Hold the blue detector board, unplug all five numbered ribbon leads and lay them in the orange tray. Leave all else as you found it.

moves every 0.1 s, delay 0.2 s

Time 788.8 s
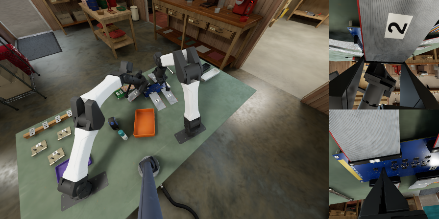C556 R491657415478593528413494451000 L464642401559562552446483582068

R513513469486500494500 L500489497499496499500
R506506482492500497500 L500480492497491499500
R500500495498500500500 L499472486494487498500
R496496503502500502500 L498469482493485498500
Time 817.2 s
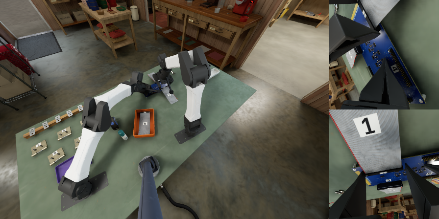C556 R496654409476592531412493454075 L477656403528572563472569433000

hold
R499500500
hold
R498500500500500501500
R495498499499500504500
R492496498498500508500
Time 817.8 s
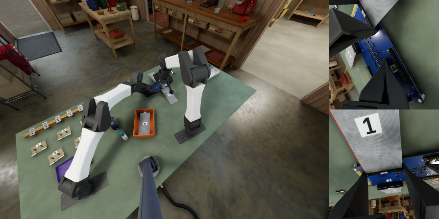C556 R497654409477592531412493454067 L477656402528573563473569433000

R487495496496500511500
R485494496496500512500
R490494500500500506500
R497495506505500498500
R504495511509500491500
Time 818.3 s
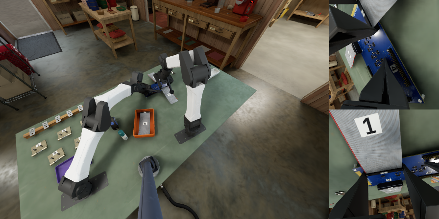C556 R496653409473591530412489454067 L477656402528573563473569433000

R508494514511500489500
R502493511507500497500
R493492505502499506500
R486491501497500513500
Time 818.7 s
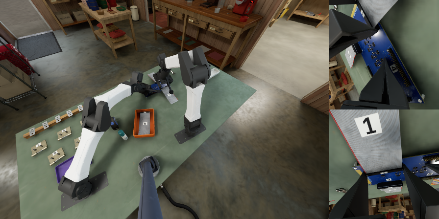C556 R497653409480592534411498454067 L477656402528573563473569433000

R483490498495500516500
R487491502499500510500
R494492507505499500500 L470566447
R500493512509499493500
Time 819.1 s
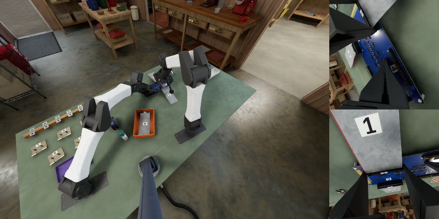C556 R496652409473591530412489454067 L477656402528573563473569433000

R505493515511500491500
R501492512507500498500
R494493507502500505500
R494495503500500506500
